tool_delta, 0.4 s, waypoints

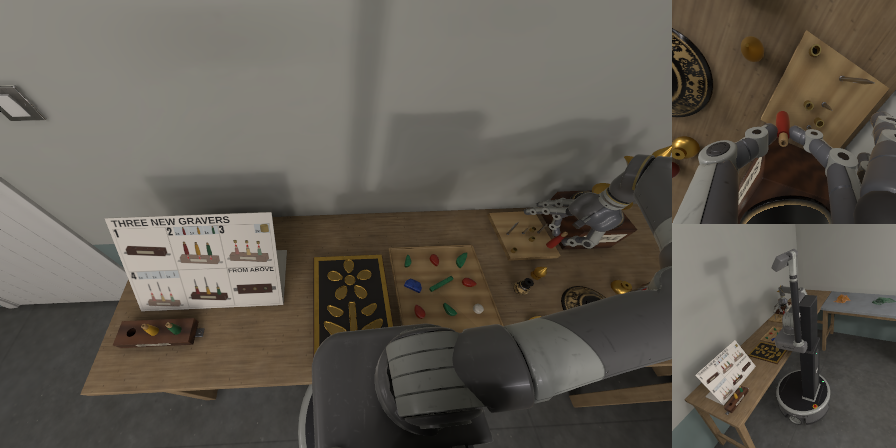R 713 738 486, -3 100 6, -48 -6 88, 13, tips 0 -20 176, 30 115 165, 0 16 178, -30 115 165. Base. Head -6 54. Camera 834, 0 81 58, 100 0 0

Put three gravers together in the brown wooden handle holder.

R592542460500500500487t500508497i500488508m500489496r500488508 B500500500 E500500
